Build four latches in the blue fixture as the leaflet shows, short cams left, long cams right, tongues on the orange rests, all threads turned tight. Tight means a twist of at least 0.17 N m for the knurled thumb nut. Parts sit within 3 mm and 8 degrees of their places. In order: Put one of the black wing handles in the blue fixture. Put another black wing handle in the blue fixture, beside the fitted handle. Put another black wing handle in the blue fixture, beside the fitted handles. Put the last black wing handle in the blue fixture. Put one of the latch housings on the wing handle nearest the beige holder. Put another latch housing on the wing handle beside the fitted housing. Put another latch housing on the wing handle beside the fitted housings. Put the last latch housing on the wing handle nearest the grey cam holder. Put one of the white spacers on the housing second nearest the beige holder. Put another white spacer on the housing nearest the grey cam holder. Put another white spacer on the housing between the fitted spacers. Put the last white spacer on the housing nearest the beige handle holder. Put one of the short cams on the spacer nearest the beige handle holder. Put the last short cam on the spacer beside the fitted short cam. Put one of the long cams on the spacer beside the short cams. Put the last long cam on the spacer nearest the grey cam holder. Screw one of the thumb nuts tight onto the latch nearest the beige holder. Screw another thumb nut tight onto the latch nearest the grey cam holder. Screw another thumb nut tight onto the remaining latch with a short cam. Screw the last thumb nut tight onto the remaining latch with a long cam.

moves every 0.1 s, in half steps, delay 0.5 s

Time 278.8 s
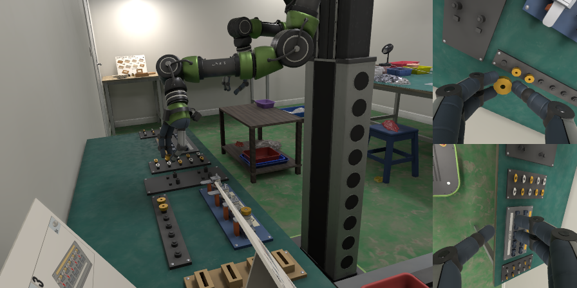C518 R514549575458588478422452460026t500478645i512521647m488521647e599492621 L463576467471596497567518428016t500517645i512484646m488483647e554510486

L534496504546390508500
L534498504547390506500
L535500505546390500500
L534502504545390495500
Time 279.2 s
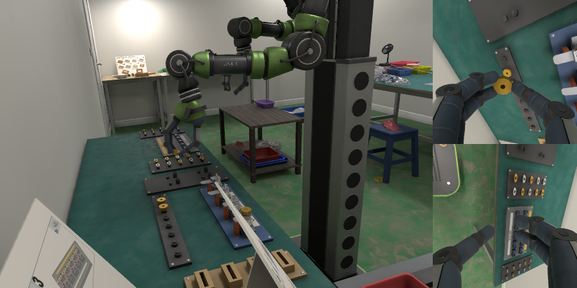C518 R514549575458588478422452460026t500478645i512521647m488521647e599492621 L469574468460591493591539487016t500517645i512484646m488483647e561512485

L533504506542390488500
L531506505541390483500
L530508506537390479500
L530510506532388476500
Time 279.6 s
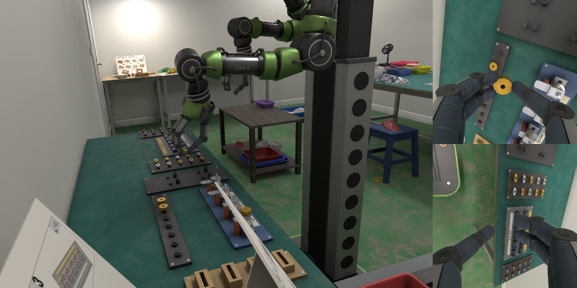C518 R514549575458588478422452460026t500478645i512521647m488521647e599492621 L475573469461591491570536561016t500517645i512484646m488483647e569513484

L530512506527388472500
L530512506522386472500
L531516505517384475500
L531520505511384481500
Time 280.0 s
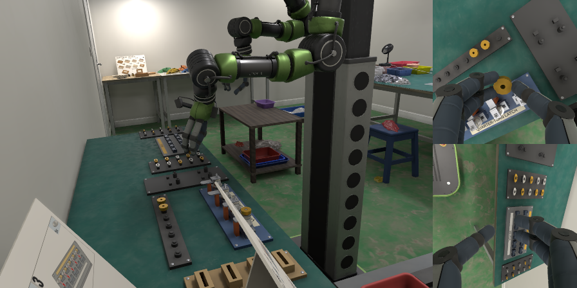C518 R514549575458588478422452460026t500478645i512521647m488521647e599492621 L480574470471595492525516595016t500517645i512484646m488483647e574514485

L533526506506382487500
L533532506503382495500
L531542507500386500500
L530550506499396502500
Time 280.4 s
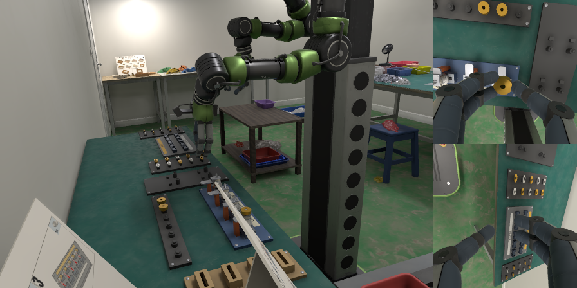C518 R514549575458588478422452460026t500478645i512521647m488521647e599492621 L485576470491599496462500592016t500517645i512484646m488483647e578514486

L521550505499424502500
L512546504499454502500
L504530501
hold
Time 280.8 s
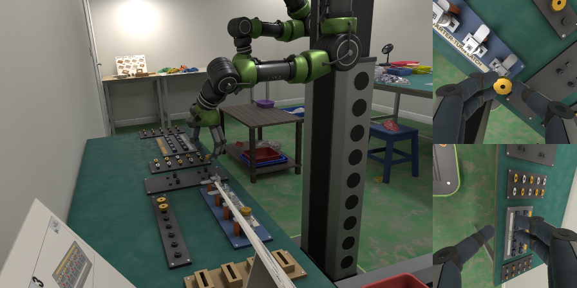C518 R514549575458588478422452460026t500478645i512521647m488521647e599492621 L491580471503600499412503547016t500517645i512484646m488483647e587514489

hold
hold
hold
L500500500
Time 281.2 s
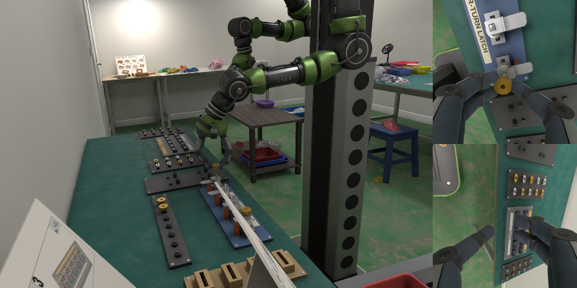C518 R514549575458588478422452460026t500478645i512521647m488521647e599492621 L494588472502600500400502499016t500517645i512484646m488483647e593514490

L499504502
L497508500
L498510499502500501500
L500510500
L500510500
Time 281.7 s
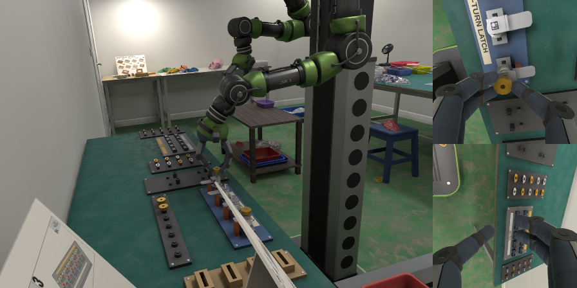C518 R514549575458588478422452460026t500478645i512521647m488521647e599492621 L495590472502600500400502496016t500517645i512484646m488483647e593514490

L502510501
L500510500
L500508500
hold
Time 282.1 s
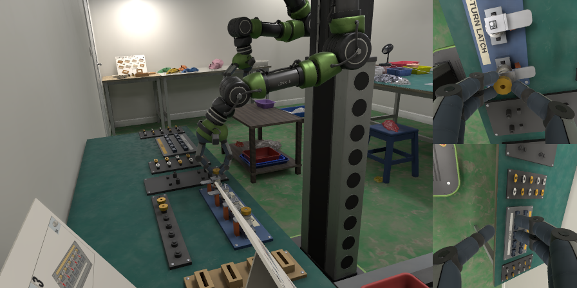C518 R514549575458588478422452460026t500478645i512521647m488521647e599492621 L494592472502600500400502496016t500517645i512484646m488483647e593514490

hold
L500500500
hold
hold
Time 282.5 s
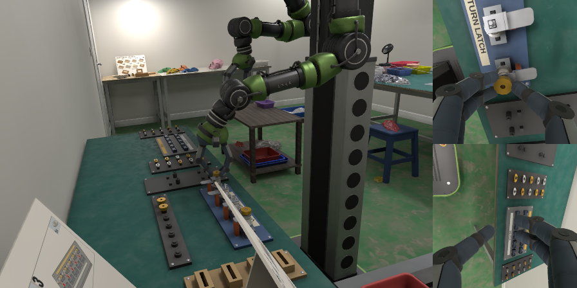C518 R514549575458588478422452460026t500478645i512521647m488521647e599492621 L494594472502600501400502496016t500517645i512484646m488484647e592514490

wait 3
L502500501498530499500
L503500502498562499500
L502500504499594502500
L500500503500610503500
L500500503502622501500
L500500503502628501500
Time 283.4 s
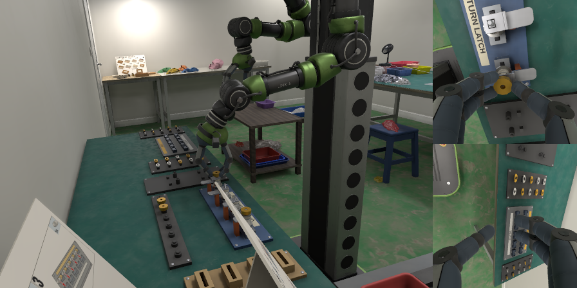C518 R514549575458588478422452460026t500478645i512521647m488521647e599492621 L494594472502600501400502496016t500517645i512484646m488484647e592514490

L500500503502632501500
L500498500502634501500
L502498501501634498500
L503498500501634498500
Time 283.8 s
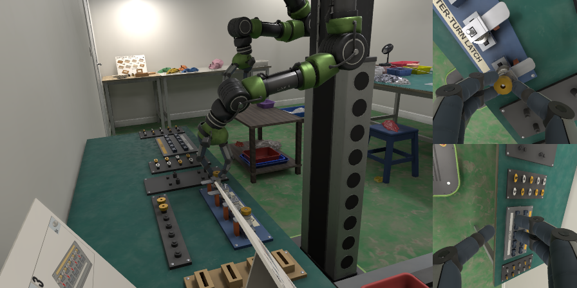C518 R514549575458588478422452460026t500478645i512521647m488521647e599492621 L495594473502600499408502540016t500517645i512483646m488484646e589514490

L503498500501634498500
L503498500501634498500
L503498500495634504500
L504500501492632511500
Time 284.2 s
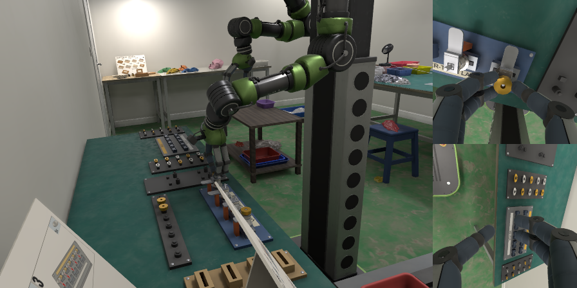C518 R514549575458588478422452460026t500478645i512521647m488521647e599492621 L495594473500600498461502592016t500517645i512483646m488484646e580514487

L506500499490632515500
L504500498488634511500
L502498497488634504500
L500498497489634495500
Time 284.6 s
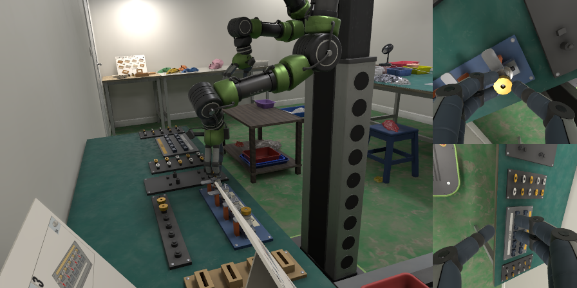C518 R514549575458588478422452460026t500478645i512521647m488521647e599492621 L495594473498600498537502593016t500517645i512483647m488484646e568513483

L498498496492634487500
L495498497495634482500
L495500497496634485500
L498500496496634492500
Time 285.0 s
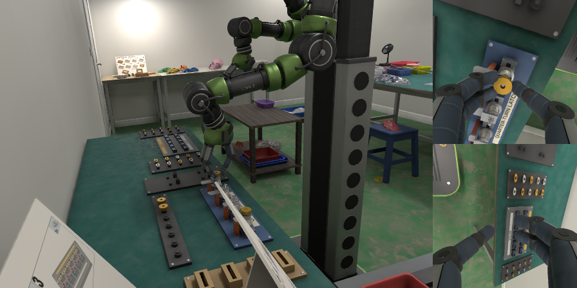C518 R514549575458588478422452460026t500478645i512521647m488521647e599492621 L496594473489599498591510540016t500516645i512483647m488484646e567513484

L500500497497634498500
L501498498497634500500
L500498500497634500500
L500500500499634502500
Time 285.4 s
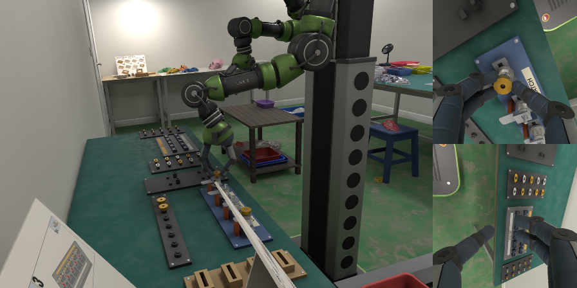C518 R514549575458588478422452460026t500478645i512521647m488521647e599492621 L495594472494600501593506463016t500516645i512483647m488484646e565513486

L500500500499634502500
L500500500499634502500
L499500502500632503500
L499500502500630503500
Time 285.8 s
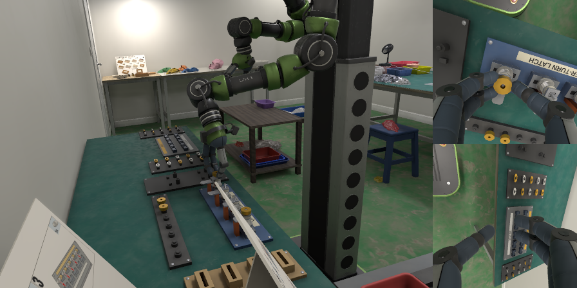C518 R514549575458588478422452460026t500478645i512521647m488521647e599492621 L495594472499600502540502408016t500516645i512483647m488484646e571514488

L499500502500620503500
L500500500500608503500
L499498502501578506500
L500498500502544504500
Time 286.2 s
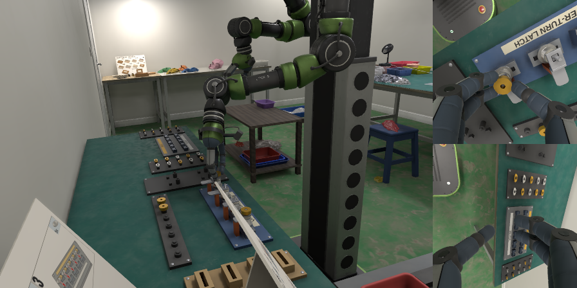C518 R514549575458588478422452460026t500478645i512521647m488521647e599492621 L495594472502600502463503407016t500516645i512483647m488484646e583514488

hold
L500500500t500493498i500506498m500505498
Lt500494498
Lm500505499
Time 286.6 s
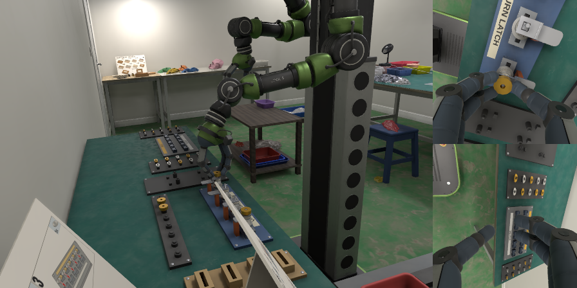C518 R514549575458588478422452460026t500478645i512521647m488521647e599492621 L495594472503600500411503454016t500516645i512483647m488484646e591514489

hold
hold
L500500500
hold
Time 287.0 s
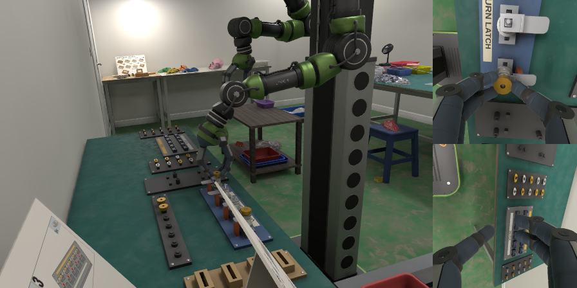C518 R514549575458588478422452460026t500478645i512521647m488521647e599492621 L494594472502600500404502472016t500516645i512483647m488484646e592514489

hold
L500500500500498500500t500495498i500505498m500504498
L500500500500492500500t500498499i500502499m500502499
L500500500500464500500t500501500i500499500m500499500
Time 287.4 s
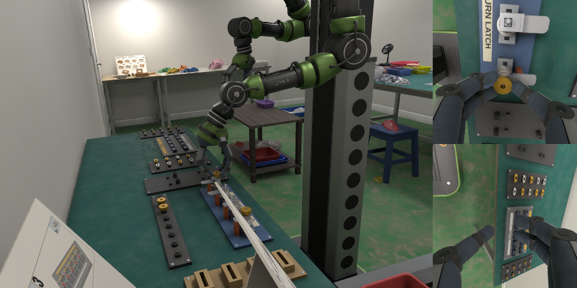C518 R514549575458588478422452460026t500478645i512521647m488521647e599492621 L494594472502600501404502472016t500517645i512483647m488484647e592514489

L501498498500432500500t500502500i500498500m500498500
L501498498500400500500t500503500i500497500m500497500
L501498498497380500500t500504500i500496500m500496500
L501498498497366500500m500496500
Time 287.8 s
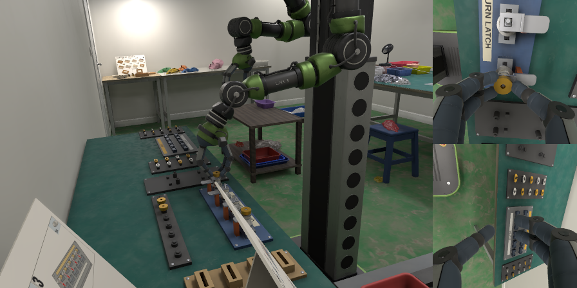C518 R514549575458588478422452460026t500478645i512521647m488521647e599492621 L494594472502600501404502471016t500517645i512483647m488484647e592514489

L500498497497360500500
L501498498497358500500
L501498498498358499500
L502498501498356499500
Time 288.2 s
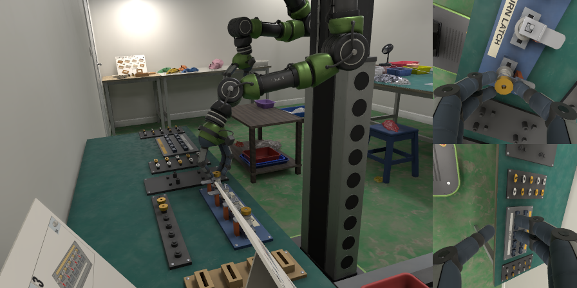C518 R514549575458588478422452460026t500478645i512521647m488521647e599492621 L495594472502600502423503436022t500520646i512481647m488481647e591514488

L503500502501356498500
L503500502502356501500
L505498503503358502500
L505498503504358508500
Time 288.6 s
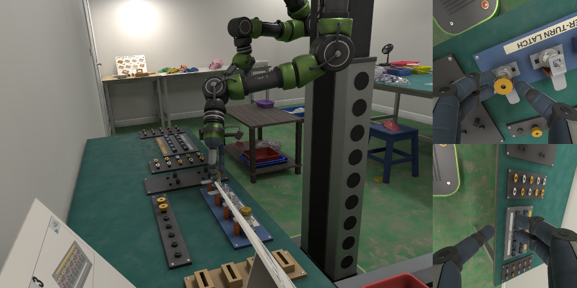C518 R514549575458588478422452460026t500478645i512521647m488521647e599492621 L495594472499600502493502400027t500523646i512478647m488478647e581514488

L507498505507358515500
L505500503507358515500
L505500503509358509500
L500498503511356498500
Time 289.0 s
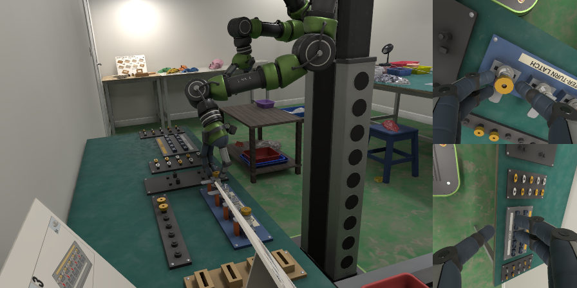C518 R514549575458588478422452460026t500478645i512521647m488521647e599492621 L495594472497600501570503428027t500523646i512478647m488478647e568513487

L499498502512356486500
L497498500510358485500
L497498500508358489500
L499498502506358495500
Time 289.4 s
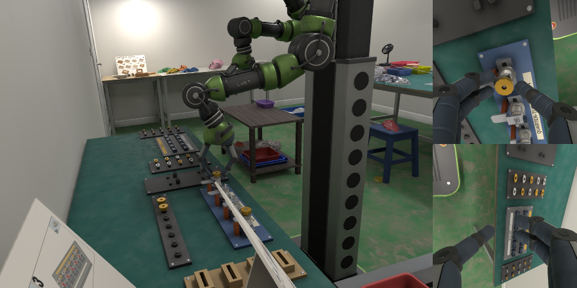C518 R514549575458588478422452460026t500478645i512521647m488521647e599492621 L495594473489599497598512514028t500523646i512478647m488478647e566513485

L502498501504358498500
L502498501502358501500
L502498501500356503500
L500500500500356503500
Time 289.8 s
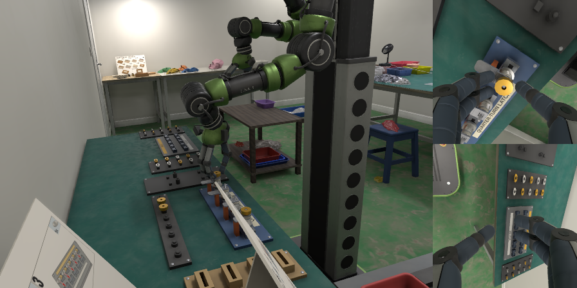C518 R514549575458588478422452460026t500478645i512521647m488521647e599492621 L495594473498600497555504583028t500523646i512478647m488478647e566513483

L498500499500358503500
L498500499499362502500
L500498497499368502500
L500498497498378503500
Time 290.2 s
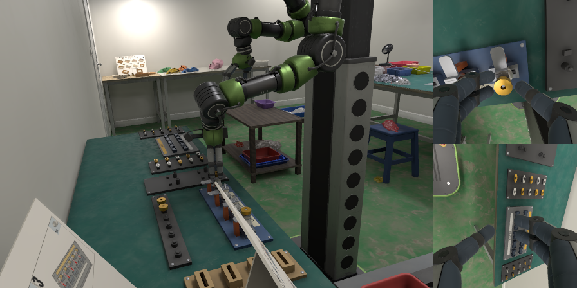C518 R514549574458588478422452460026t500478645i512521647m488521647e599492621 L494594473501600498486502599028t500523646i512478647m488478647e573514484

L500498497498388503500
L498498499497414505500
L497498500498448503500
hold
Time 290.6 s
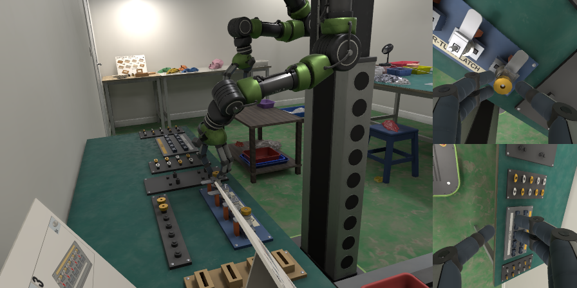C518 R514549575458588478422452460026t500478645i512521647m488521647e599492621 L494594473503600499417503556028t500523646i512478647m488478647e585514489

hold
hold
hold
Lt500495500i500504500m500504500
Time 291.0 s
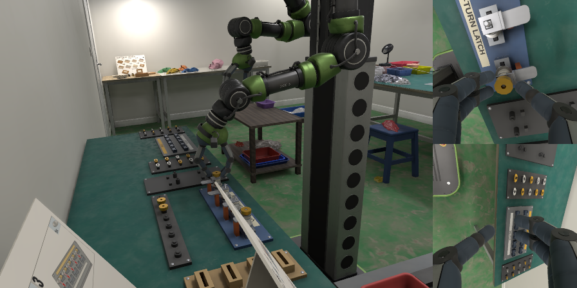C518 R514549575458588478422452460026t500478645i512521647m488521647e599492621 L494594472502600500400502498028t500523646i512478647m488478647e592514490

Li500505500m500505500
Lt500494500i500505500m500505500
Lt500494500i500505500m500505500
Lt500497500i500500499m500505500
Lt500497499i500503499m500502499
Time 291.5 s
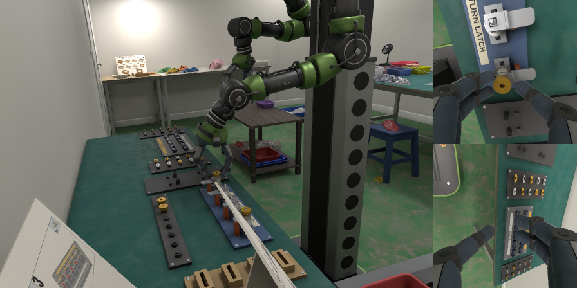C518 R514549575458588478422452460026t500478645i512521647m488521647e599492621 L494594472502600500400502493028t500523646i512478647m488478647e592514490

Lt500495497i500506498m500504498
Lt500492496i500508498m500506497
L500500500500504500500t500494497i500506498m500505498
L502500501500530500500t500494498
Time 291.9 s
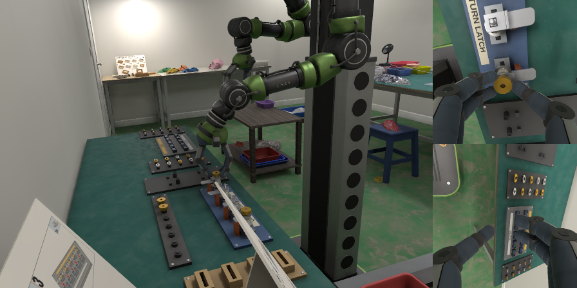C518 R514549575458588478422452460026t500478645i512521647m488521647e599492621 L494594472502600500400502493018t500517646i512482647m488482647e592514490

L502500501500560500500
L502500501500592500500
L502498501500610500500t500493498i500506498m500505498
L500498503502622501500
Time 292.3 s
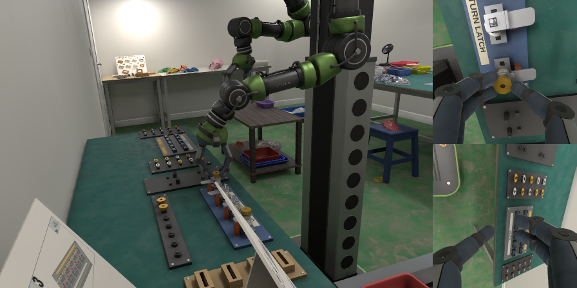C518 R514549575458588478422452460026t500478645i512521647m488521647e599492621 L494594472502600500400502493016t500516645i512483647m488483646e592514490

L500498503502630501500t500492497i500507498m500506498
L500500503502634501500t500491497
L502498501502634501500
L503498500501634498500i500508498
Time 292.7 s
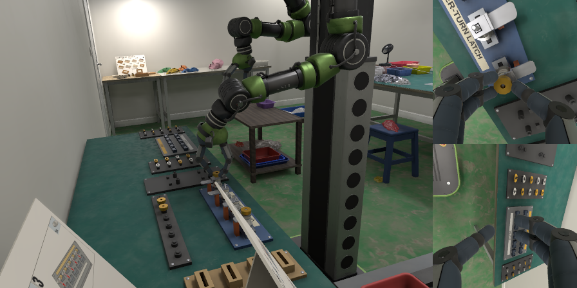C518 R514549575458588478422452460026t500478645i512521647m488521647e599492621 L494594473502600499404503529016t500516645i512483646m488483646e591514490

L503498500501634498500
L503498500501636498500
L503500500501634498500
L503500500496634502500
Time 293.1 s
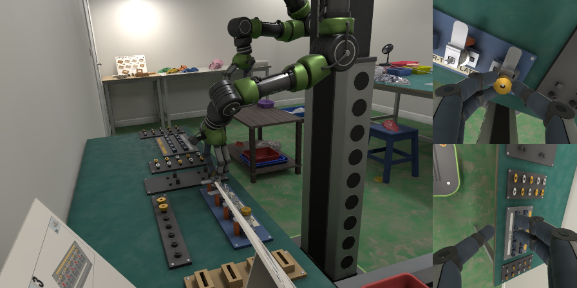C518 R514549575458588478422452460026t500478645i512521647m488521647e599492621 L495594473501600497450502586016t500516645i512483647m488484646e583514488

L504500498491634509500
L506500499489634512500
L505500496488634511500
L504500498489636505500
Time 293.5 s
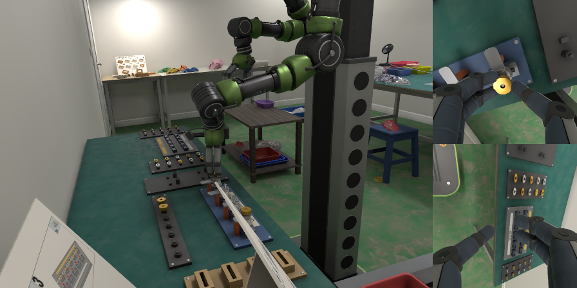C518 R514549575458588478422452460026t500478645i512521647m488521647e599492621 L495594473498600498535502594016t500516645i512483647m488483646e569513483

L501498496490636498500
L498498496491636489500
L496498495493634483500
L496500495493636485500
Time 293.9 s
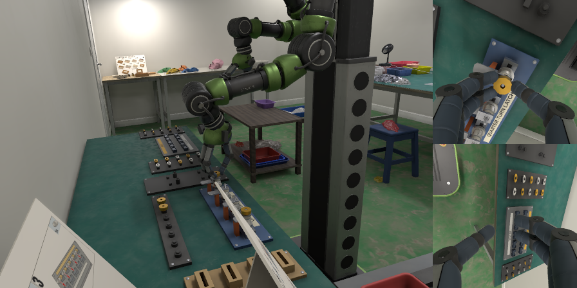C518 R514549575458588478422452460026t500478645i512521647m488521647e599492621 L495594473491600498586509550016t500516645i512483647m488483646e566513484

L496500495494636491500
L498500496497636498500
L500498497497636500500
L500500497499636502500
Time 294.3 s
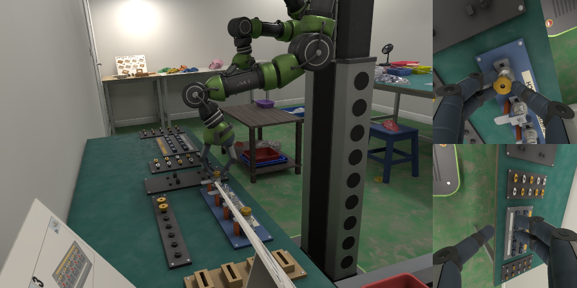C518 R514549575458588478422452460026t500478645i512521647m488521647e599492621 L496594473492600501596508474016t500516645i512483647m488483646e566513486

L498500499499636502500
L498500499498636503500
L497500500498636503500
L499500502498632503500
